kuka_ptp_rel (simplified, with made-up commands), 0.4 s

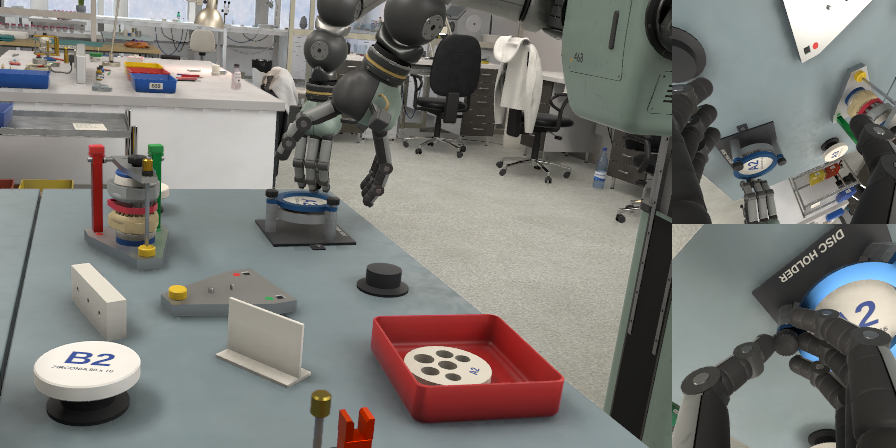R joints 102 18 -114 85 -71 13 87, 579 -104 944, 0 -1 -100, 36 93 -1, 17, tips 0 -16 145, 23 13 145, 0 19 146, -23 11 145. L joints 114 53 -115 109 -57 1 -35, 603 231 1035, 37 -22 -91, 93 2 37, 112, tips 0 66 145, 23 -64 147, 0 -64 147, -23 -64 146. Torso joints 761. Base. Camera 737 1217 1241, -14 -95 -27, -99 13 8

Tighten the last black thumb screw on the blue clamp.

R: PTP_REL {A1 -0.98, A2 0.26, A3 1.76, A4 -0.65, A5 -1.65, A6 -0.59, A7 48.03}
R: GRIP(1.9)
R: SET_thumb({thumb_x 0.0, thumb_y 3.0, thumb_z -1.0})
R: SET_index({index_x 0.0, index_y -1.1, index_z 0.4})
L: PTP_REL {A1 0.09, A2 -0.10, A3 0.05, A4 -0.09, A5 -0.12, A6 0.12, A7 0.05}
L: GRIP(112.1)
SET_torso({t1 -1.2})
